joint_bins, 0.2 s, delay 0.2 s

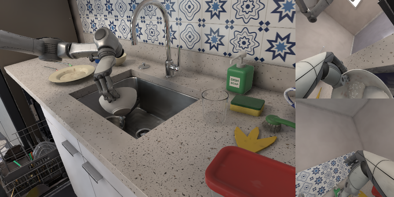R joints 98 51 -49 134 -142 87 -45, 518 54 1418, 50 76 -41, 84 -33 42, 104, tips 9 -10 133, 25 112 135, 7 113 135, -11 113 131. L joints 26 57 -24 90 -72 70 89, 566 261 994, 28 -23 -93, 17 97 -19, 0, tips 18 -46 133, 24 -60 135, 6 -59 134, -11 -53 130. Torso joints 805. Camera 769 -422 1345, -9 88 -47, 99 5 -11

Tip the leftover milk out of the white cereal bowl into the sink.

128 128 128 128 128 128 128 255 128 128 128 128 128 128 128 128 128 128 128 128 127 124 138 109 154 149 106 0 128 128 128 128 128 128 128 128 128 128 128 128 128
